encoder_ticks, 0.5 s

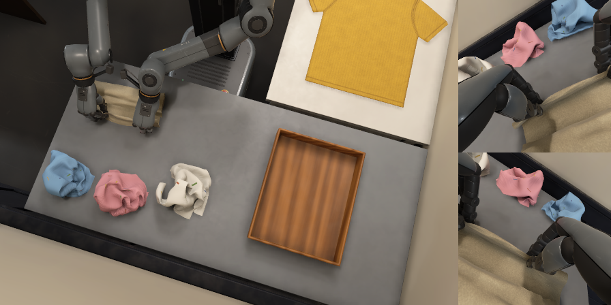R joints 3 18 -24 86 11 -43 26, 558 -183 33, 2 17 -99, 100 6 3, 0, tips 16 39 124, 24 52 125, 6 50 124, -13 48 121. L joints 27 13 -65 71 -7 -54 88, 549 -42 32, 2 -17 -99, -99 -11 0, 0, tips 16 -38 125, 24 -51 125, 6 -51 124, -13 -48 121. Torso joints 820. Base. Camera 783 347 1165, -19 -6 -98, -30 95 0
2084,2253,1777,3029,2176,1564,2338,0,16,39,124,24,52,125,6,50,124,-13,48,121,2354,2192,1310,2856,1963,1433,3049,0,16,-38,125,24,-51,125,6,-51,124,-13,-48,121,820,0,0,2048

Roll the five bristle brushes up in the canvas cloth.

2032,2257,1783,3096,2145,1577,2344,0,21,71,109,22,32,116,6,42,120,-13,48,121,2315,2216,1301,2921,1871,1418,3094,0,21,-71,109,22,-31,116,6,-42,120,-12,-48,121,820,0,0,2048
